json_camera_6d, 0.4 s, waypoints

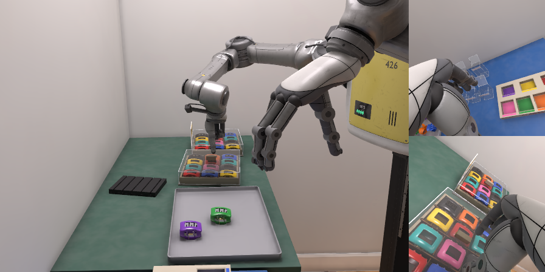R 30 36 1421, 2 95 30, 8 -30 95, 32, tips 13 18 134, 16 84 136, 7 47 80, -11 44 71. L 137 23 599, 2 96 29, 94 -12 32, 104, tips 9 10 133, 25 -112 135, 7 -113 135, -11 -113 131. Base. Camera 566, -2 -96 -29
{"right": {"position": [0.030, 0.036, 1.421], "rotation": [-0.997, -0.001, 0.082, 0.078, -0.302, 0.950], "gripper": 0.032, "thumb": [0.013, 0.018, 0.134], "index": [0.016, 0.084, 0.136], "middle": [0.007, 0.047, 0.080], "ring": [-0.011, 0.044, 0.071]}, "left": {"position": [0.137, 0.023, 0.599], "rotation": [-0.346, -0.266, 0.900, 0.938, -0.123, 0.324], "gripper": 0.104, "thumb": [0.009, 0.010, 0.133], "index": [0.025, -0.112, 0.135], "middle": [0.007, -0.113, 0.135], "ring": [-0.011, -0.113, 0.131]}, "base": [0.000, 0.000, 0.000]}

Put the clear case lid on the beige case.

{"right": {"position": [0.047, 0.046, 1.305], "rotation": [-0.997, 0.003, 0.082, 0.077, -0.301, 0.950], "gripper": 0.053, "thumb": [0.011, 0.004, 0.134], "index": [0.016, 0.098, 0.136], "middle": [0.007, 0.047, 0.080], "ring": [-0.011, 0.044, 0.071]}, "left": {"position": [0.137, 0.024, 0.598], "rotation": [-0.345, -0.268, 0.900, 0.938, -0.123, 0.323], "gripper": 0.104, "thumb": [0.009, 0.010, 0.133], "index": [0.025, -0.112, 0.135], "middle": [0.007, -0.113, 0.135], "ring": [-0.011, -0.113, 0.131]}, "base": [0.000, 0.000, 0.000]}
